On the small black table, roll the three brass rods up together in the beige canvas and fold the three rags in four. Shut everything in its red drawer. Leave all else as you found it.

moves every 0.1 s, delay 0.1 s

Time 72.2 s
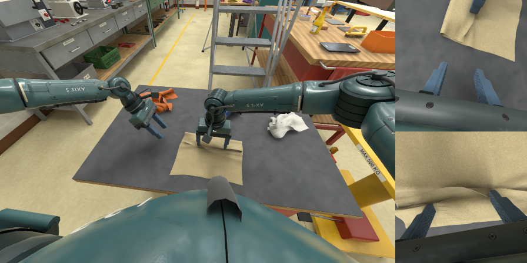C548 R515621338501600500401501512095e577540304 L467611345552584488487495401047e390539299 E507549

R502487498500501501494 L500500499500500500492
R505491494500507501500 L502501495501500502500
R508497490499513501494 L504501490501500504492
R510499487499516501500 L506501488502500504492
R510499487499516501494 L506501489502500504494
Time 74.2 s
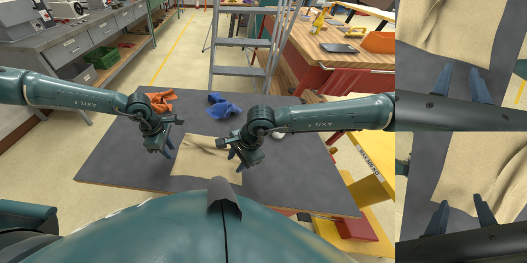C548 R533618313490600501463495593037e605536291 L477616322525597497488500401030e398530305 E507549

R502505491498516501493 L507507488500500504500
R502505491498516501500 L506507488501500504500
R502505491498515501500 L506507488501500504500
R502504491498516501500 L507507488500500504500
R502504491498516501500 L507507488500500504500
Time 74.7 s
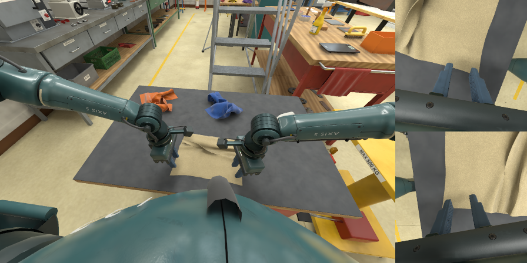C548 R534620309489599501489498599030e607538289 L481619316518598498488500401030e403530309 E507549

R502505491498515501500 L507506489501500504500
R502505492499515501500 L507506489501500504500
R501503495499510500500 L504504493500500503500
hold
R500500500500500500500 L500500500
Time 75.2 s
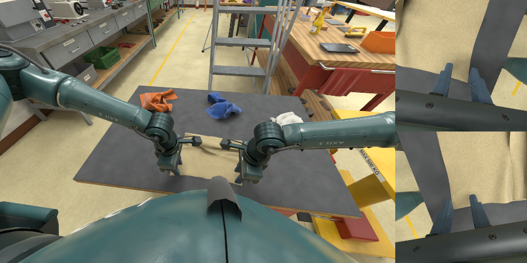C548 R535622305488599501513500599030e609541287 L483622311512599498488500401030e411532313 E507549

hold
hold
R500503500 L500503501
R500507501e498501502 L500507502
R500509502e497501503 L500509502
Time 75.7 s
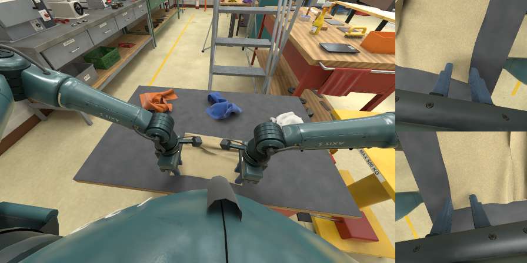C548 R535623305488599501513500599030e609541287 L484623311512599498488500401030e411532313 E507549

R500508502 L500508502e502503501
R500506501 L500505501e502501501
R500505500 L500504500e501500501
R500504500 L500504500
R500503500 L500504500
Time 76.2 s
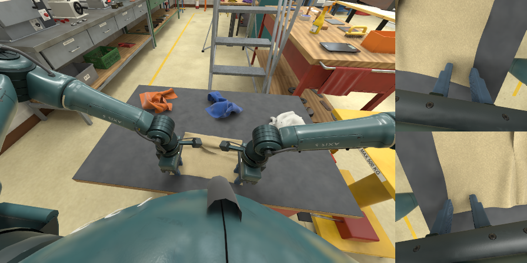C548 R535626306488599502512500599030e608541288 L484625312512599499488500401030e412533314 E507549

hold
hold
R501502501500500500493 L500503501500500500492
R501502503 L500503503
R501502504 L500503504500500500492
R501502504499500500492 L500503503500500500492
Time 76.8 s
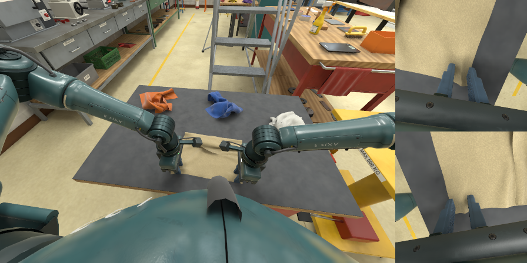C548 R535626306488599502512500599023e608541288 L484625313512599498488500401019e412533314 E507549

R501502504 L500502503
R500502503500500500494 L500502503500500500494
R501502503 L500502504
R501502503500500500497 L500502504500500500497
R501502504 L500502504
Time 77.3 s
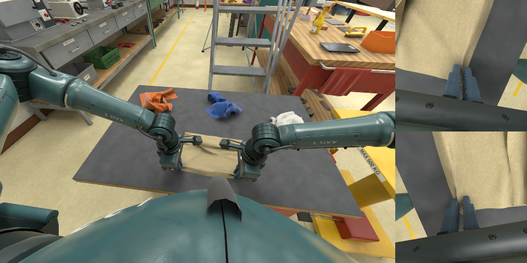C548 R535626308488599502512500599007e608541288 L484625314512599498488500401003e412533314 E507549

R501502503500500500497 L500502503500500500497
R501502502 L500502502
hold
hold
R500502501500500500497
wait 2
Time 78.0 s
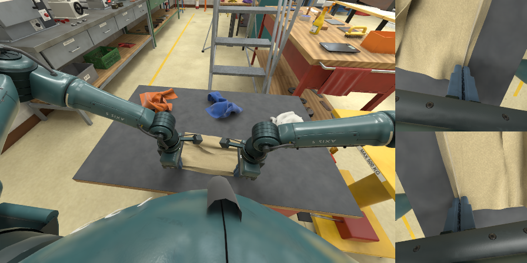C548 R535626309488599502512500599002e608541288 L484625315512599498488500401002e412533314 E507549

R501502500
hold
R501501500 L500501500
R501492501499501500500 L500493501
R501482503498501500500 L501484502499500500500
R501478505498500500500 L501480504498500500500
R501480506 L501480506
R501482509499500500500 L501481509499500501500
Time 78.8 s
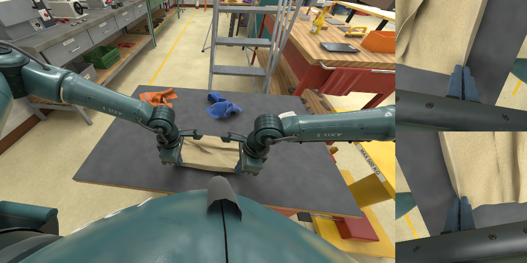C548 R536619310488599500512502599002e609537287 L484619317512599497488498401002e411529313 E507549

R501482511498500500500 L502482510498500500500
R502483512 L502484512498500500500
R502484515499500500500 L502485515
R502486516499500500500 L502486516499500501500
R502488518498500501500 L502487517498500500500
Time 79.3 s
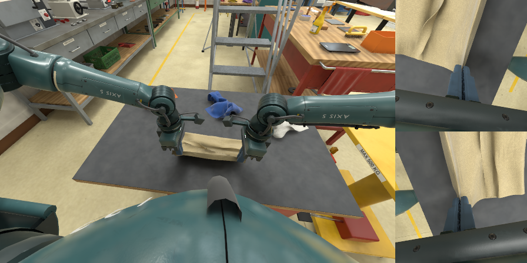C548 R537609317488599497513504599002e608533288 L485609323512599494488496401002e411526312 E507549

R503489519 L503488519e504494501
R503490521499500500500 L502490520499500500500
R503492522499500500500 L503492521499500501500
R503494522 L503494522498500501500
R503496523499500500500e492497506 L503495523
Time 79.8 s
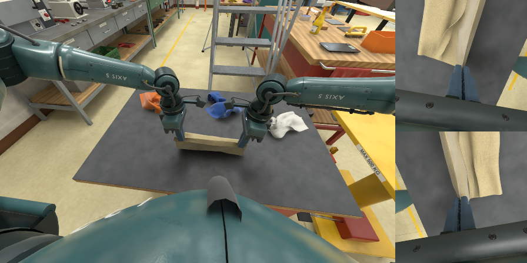C548 R538604327487599495512507599002e606533290 L487604333511599492488493401002e414524313 E507549

R503497523 L503497523499500500500
R503499524499500500500 L503499523499500500500
R503501524498500500500 L503501523499500500500
R503503523 L502503523499500500500
R503505522499500500500 L503505522499500500500
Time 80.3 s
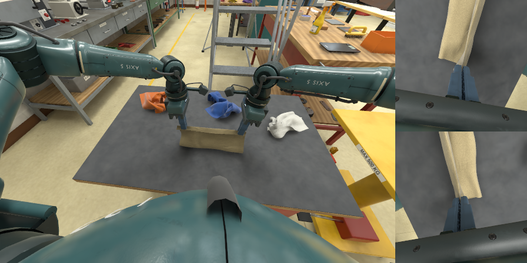C548 R540603340487599492512510599002e600533294 L488603345511599489488490401002e420527316 E507549

R503507521 L503507521499500500500
R503508521499500501500 L503508521499500500500
R502509520499500501500 L502509519499500501500
R503511519499500500500 L502511518499500501500
R503513517499500500500 L502513517499500500500
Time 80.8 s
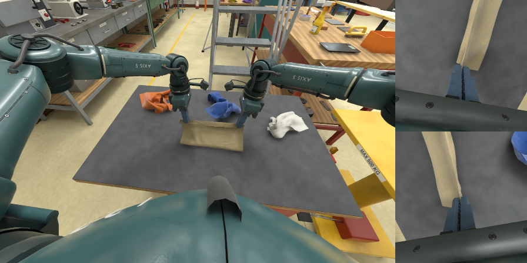C548 R541607351486598489512513598002e593537298 L490607357510599486488488402002e428532319 E507549

R502514515499500500500 L502513515499500500500
R502515513499500500500 L502514513499500500500
R502516512499500500500 L501515511499500500500
R501517510499500500500 L501517509499500500500
R501518507 L501518507499500501500
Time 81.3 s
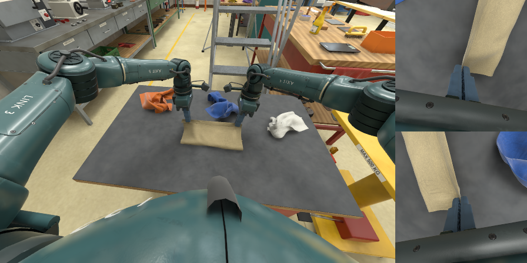C548 R543616360486598486512515598002e582545302 L491615365511598484487485402002e438541320 E507549

R501518505499501500500 L501518505498500501500
R501517503 L500516503
R501510502499500500500 L500511502
hold
R500500500
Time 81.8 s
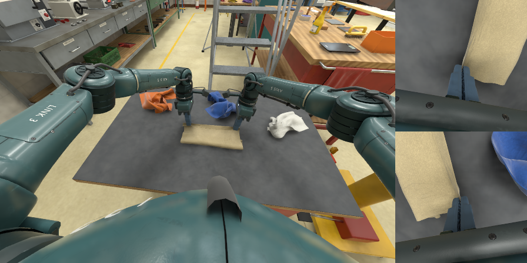C548 R543623361485598485512517598002e578549303 L491623367510598482488483402002e443546320 E507549

hold
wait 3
R500500501
hold
hold
hold
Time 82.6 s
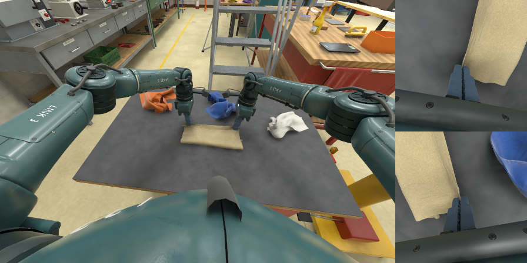C548 R543623362485598485512517598002e578549303 L491623367510598482488483402002e443546320 E507549

R501501502 L500500501
R501501503 L500501503
R501502504 L501502504
R501502504 L501502504
R501502504 L501502504
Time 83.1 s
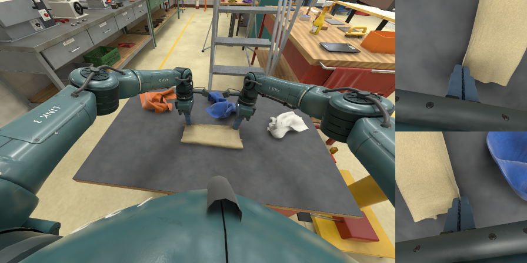C548 R543624363485598484512517598002e575550304 L492624369510598482488483402002e445547320 E507549

R501502503500500500524 L500501503500500500524
R501501502 L500500502
R500499501
L501499500
L500499500
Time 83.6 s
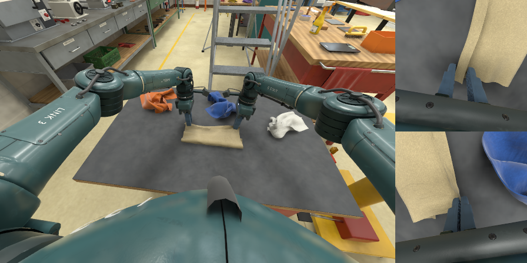C548 R544624364485598484512518598006e574551304 L492624370510598482488483402024e447547320 E507549

R500499500
hold
hold
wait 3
R500496500 L500495500
R500491501 L500491501
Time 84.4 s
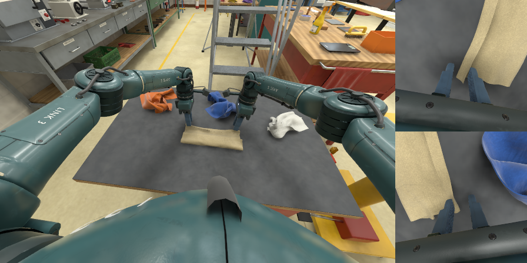C548 R544623364485598484512518598026e574550304 L492623369510598482488483402026e446547320 E507549

R500488501 L500489501
R500489500 L501490500
R501489501 L501490501
R501489500500500500540 L500490500500500500540
R500493492502500499540 L499494493502500500540
